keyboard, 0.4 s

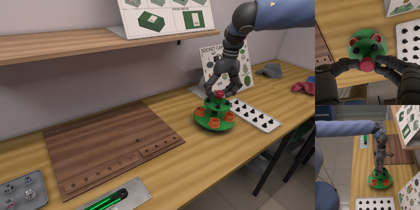R 296 423 732, 1 100 -1, 95 0 31, 36, tips 0 -30 158, 15 29 161, -15 28 160. Base. Camera 574, 3 55 83, 100 -6 0

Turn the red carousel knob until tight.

> s1 q39 x1
